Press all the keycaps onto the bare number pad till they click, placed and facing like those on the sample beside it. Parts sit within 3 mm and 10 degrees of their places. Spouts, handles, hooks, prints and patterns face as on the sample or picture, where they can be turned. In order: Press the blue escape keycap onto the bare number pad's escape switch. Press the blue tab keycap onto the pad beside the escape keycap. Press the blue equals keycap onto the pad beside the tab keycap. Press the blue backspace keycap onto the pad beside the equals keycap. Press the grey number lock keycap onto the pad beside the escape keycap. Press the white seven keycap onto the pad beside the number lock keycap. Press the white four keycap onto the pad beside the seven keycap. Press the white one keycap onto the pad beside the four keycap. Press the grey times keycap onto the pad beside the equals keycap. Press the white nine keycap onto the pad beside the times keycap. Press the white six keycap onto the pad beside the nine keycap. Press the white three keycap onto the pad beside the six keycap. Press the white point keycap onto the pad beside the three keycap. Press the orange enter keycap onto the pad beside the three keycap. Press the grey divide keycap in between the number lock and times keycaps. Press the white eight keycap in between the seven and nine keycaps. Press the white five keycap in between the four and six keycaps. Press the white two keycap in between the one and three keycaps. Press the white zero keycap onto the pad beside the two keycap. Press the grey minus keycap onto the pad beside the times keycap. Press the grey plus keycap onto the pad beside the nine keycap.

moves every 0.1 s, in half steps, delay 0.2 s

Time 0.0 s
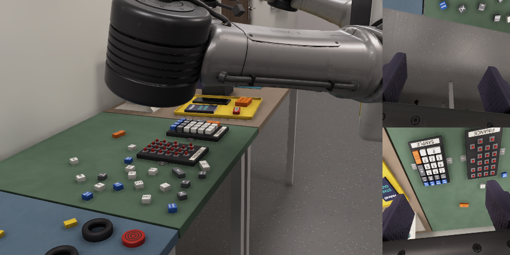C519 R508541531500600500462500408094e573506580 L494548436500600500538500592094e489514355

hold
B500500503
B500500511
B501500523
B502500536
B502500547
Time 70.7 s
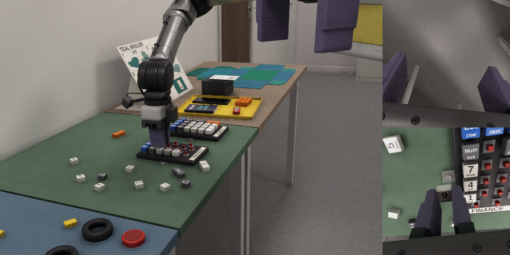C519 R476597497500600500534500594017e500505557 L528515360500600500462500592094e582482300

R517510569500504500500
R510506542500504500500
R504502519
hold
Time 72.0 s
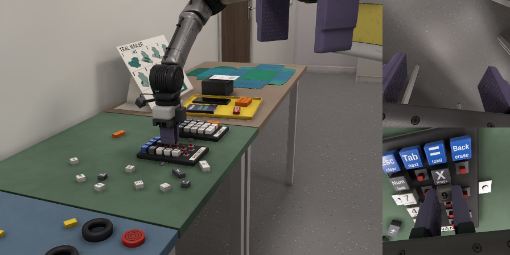C519 R480603514500600500539500592017e512505569 L528515360500600500462500592094e582481300

R509532499
R510532497
hold
hold
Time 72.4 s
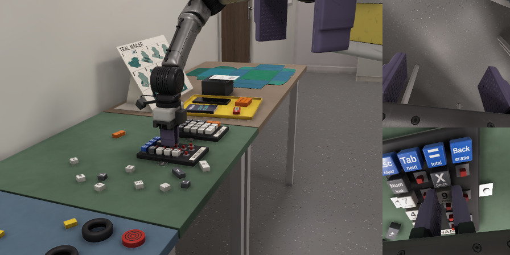C519 R480604514499600500539501592017e512505568 L527515361500600500462500592094e582481300

hold
R504518499
R500506500499500496510
R500502500500500497509
hold
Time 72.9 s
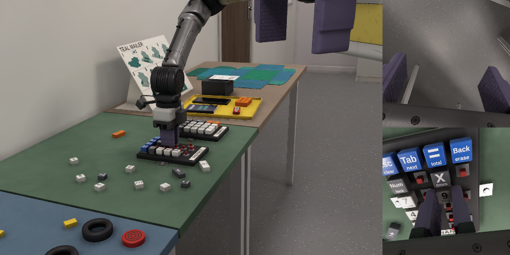C519 R480604514499600500539500592017e512506568 L527516361500600500462500592094e582482300

hold
hold
hold
R499500498
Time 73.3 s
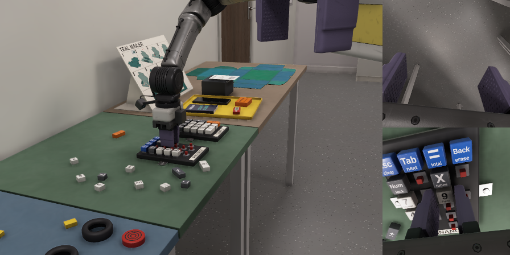C519 R480604514500600500539500592024e512506568 L528515360500600500462500592094e582481300

R499490498
R499480498
R495472494
R490472485500502500500
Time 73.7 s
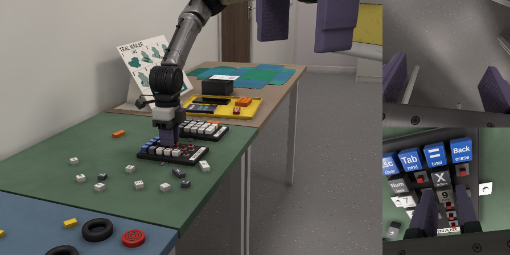C519 R480603514500600500539500592026e512505568 L528515360500600500462500592094e582481300

R474476460500504500500
R455484434500508500500e449500456
R439490411498512501500e428504431
R432494401500512500500e422502418
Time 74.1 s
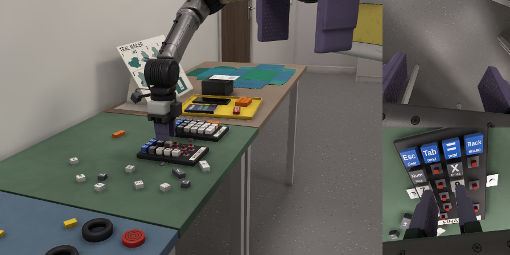C519 R477598511500600500540500591026e511504568 L528515360500600500462500592094e582481300

R431500397500512500500
R431502397500512500500
R431506397500514500500
R431512397500514500500
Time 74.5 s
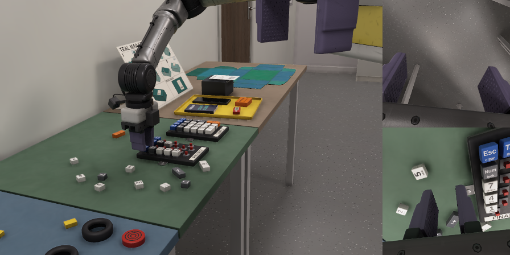C519 R462597489500600500549500587026e495506552 L528515360500600500462500592094e582482300

R434516402500512500500
R440516413498510501500
R455522434500508503500e476520419
R470528458501506502500
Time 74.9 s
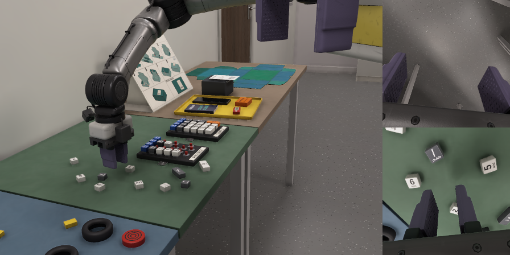C519 R448599468501600500557500582026e484510531 L528515360500600500462500592094e582482300

R486532481
R498530497
R500518503498500501500
hold
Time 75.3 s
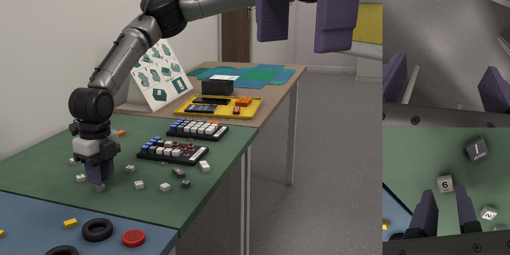C519 R442605460500600500560499580026e481515517 L528515360500600500462500592094e582481300

hold
R500498500
hold
hold
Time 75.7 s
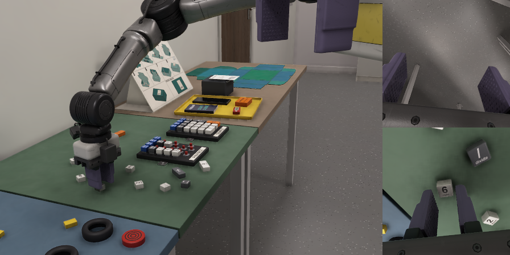C519 R442607460500600500560500580026e481516517 L528515360500600500462500592094e582481300

R498508501
R497516502500500500485
R500514503
hold
hold
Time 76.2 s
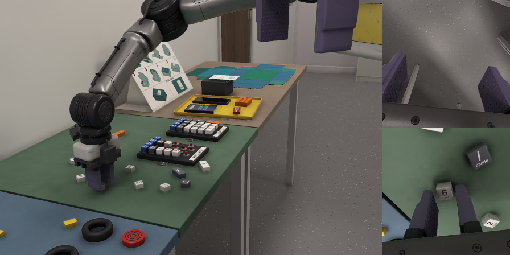C519 R442608461500600500560500580026e481517517 L528515360500600500462500592094e582481300

hold
hold
R500498500
R500484500500498500493
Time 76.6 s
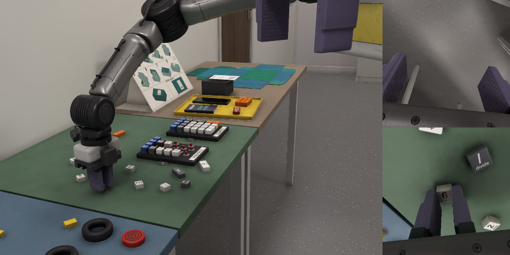C519 R442609461500600500560500580018e481517517 L528515360500600500462500592094e582481300

R501466502
R506450508
R514442519500498500500
R535454542500494500500e512462561
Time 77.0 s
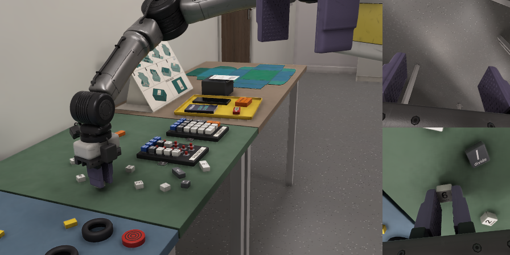C519 R442605461500600500559500581017e481516518 L528515360500600500462500592094e582481300

R554474565500492500500e522470575
R571490585502490499500e535474593
R576494593502488499500
R579500596500488497500
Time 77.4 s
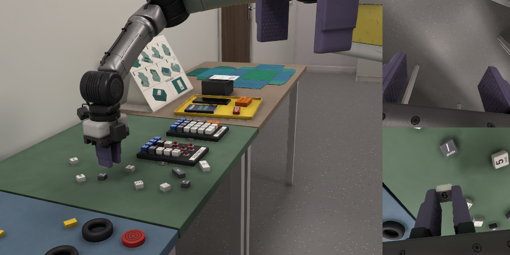C519 R449596469499600500556501583017e484509530 L528515360500600500462500592094e582481300

R579502596499488498500
R582510597500488500500
R582512597500488500500
R578512592502488499500e573490578
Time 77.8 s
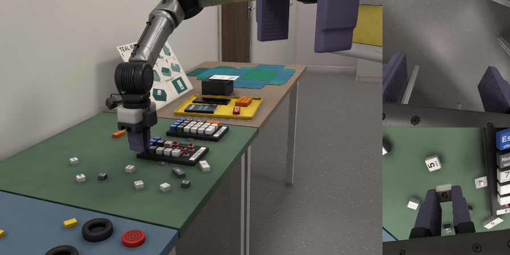C519 R463595485500600500550500587017e495506550 L528515360500600500462500592094e582482300

R569510583502488499500e569490566
R550508563500492500500e553490546
R532506541500494500500
R514502517
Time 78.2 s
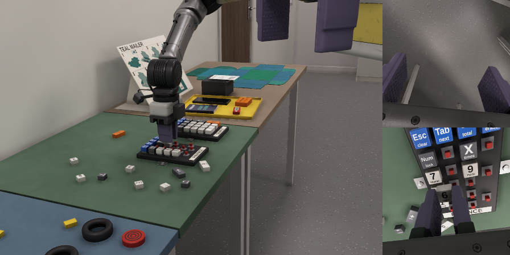C519 R479597505500600500542500591017e510504567 L528515360500600500462500592094e582481300

hold
hold
hold
R500510500
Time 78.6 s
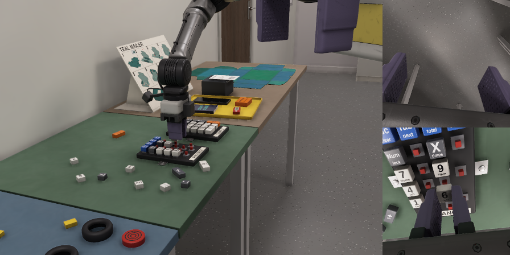C519 R486599512500600500539500592017e515503571 L528515360500600500462500592094e582481300

R500520500
R500524500
R500522500
R504516499
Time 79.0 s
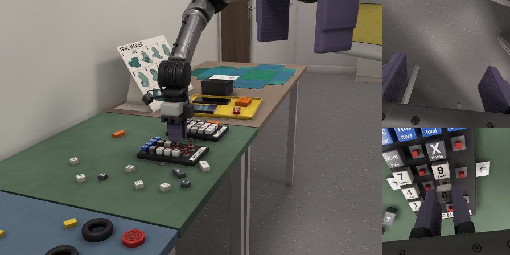C519 R485601512500600500539500592017e514504570 L528515360500600500462500592094e582481300

R507514500
R507520500e497512495
R509530499e495518494
R509532499
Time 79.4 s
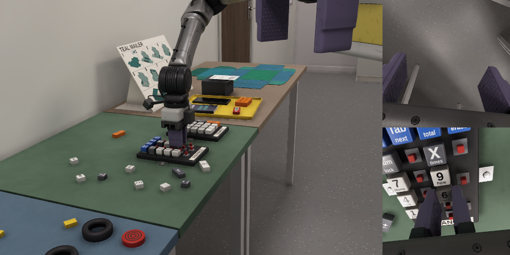C519 R486604512499600500539500592017e512505569 L528515360500600500462500592094e582481300

hold
hold
hold
R504516499
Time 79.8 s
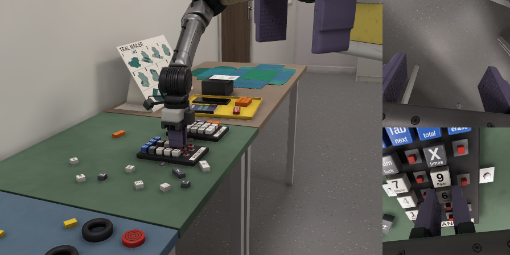C519 R485604512498600500539500592017e513506569 L527516361500600500462500592094e582481300

R500504500499500496510
R500502500500500497509
R500502500499500498500
hold
hold
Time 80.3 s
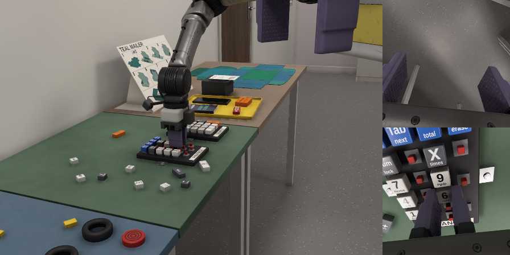C519 R485604512500600500539500592017e513506569 L528516360500600500462500592094e582482300

hold
R500500500
R500490500
R499478498
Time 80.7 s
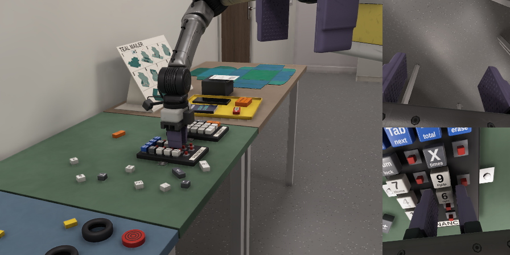C519 R485604512500600500539500592026e513506569 L528515360500600500462500592094e582481300

R492472499500502500500
R479472498500506500500
R447478491500512500500
R413484489500518500500
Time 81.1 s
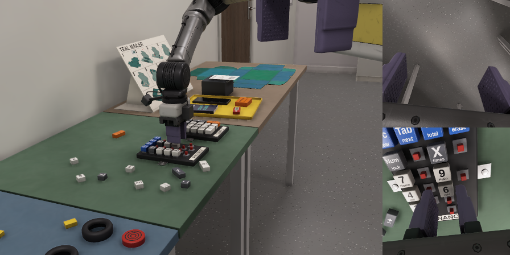C519 R484600512500600500540500592026e514505570 L528515360500600500462500592094e582481300

R384490482500524500500
R370494480500528500500e439506443
R364498479500530500500e434504432
R363502480501530502500
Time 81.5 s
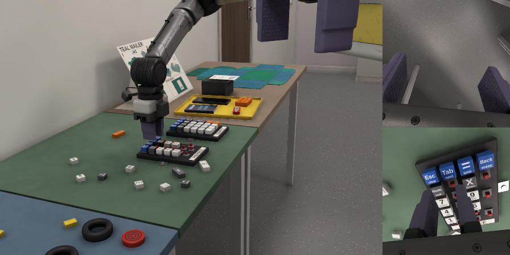C519 R465597509500600500552500585026e508505565 L528515360500600500462500592094e582481300

R364508482501530502500
R366512481501530502500
R373514481500528500500
R384516482500524500500
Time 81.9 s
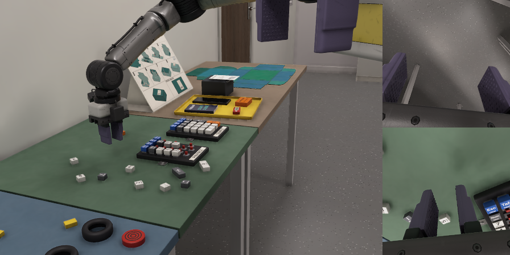C519 R441597506500600500567500574026e494508550 L528515360500600500462500592094e582481300

R412524487501518502500
R443530492501512502500
R473534500501508502500
R492532503
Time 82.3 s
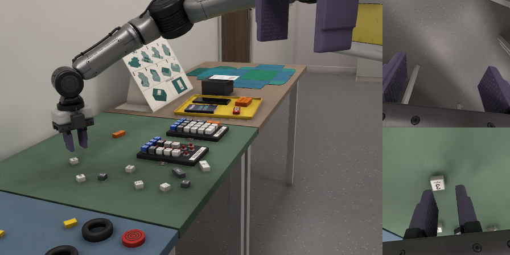C519 R416601502501600499580500560026e485517529 L528515360500600500462500592094e582481300

R500522503
hold
hold
hold
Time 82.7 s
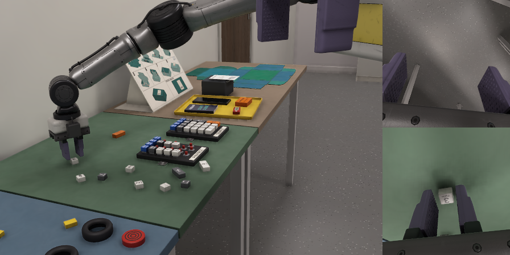C519 R413606502500600500581500558026e484523521 L528515360500600500462500592094e582481300

R500504503
R498506504
R498510501
R500512500500500500485
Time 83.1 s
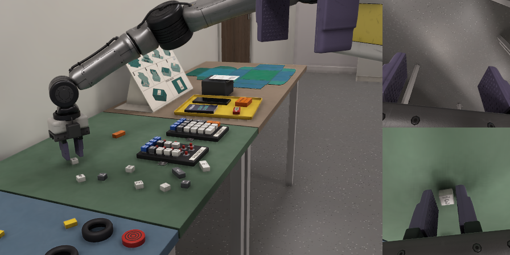C519 R413607502500600500581500558026e484523521 L528515360500600500462500592094e582481300

R500510500
hold
hold
hold
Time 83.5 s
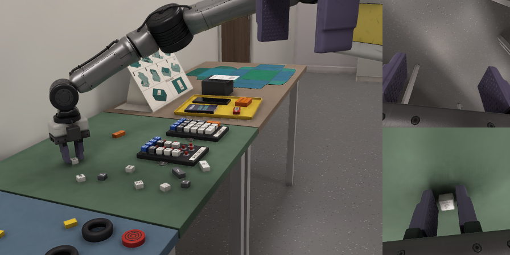C519 R413609503500600500581500558026e484525519 L528515360500600500462500592094e582481300

hold
R500496500
R500484500500500500493e497480510
R501468502500502500500
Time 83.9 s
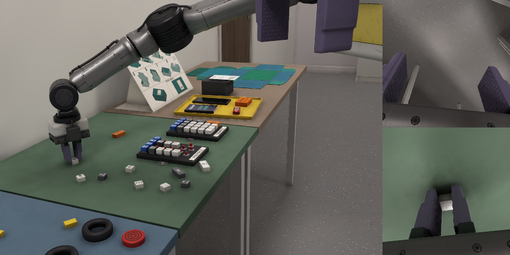C519 R413609503500600500581500558017e484525519 L528515360500600500462500592094e582481300

R508450501500510500500
R524444503500522500500
R551456505500548500500
R577474508499574498500
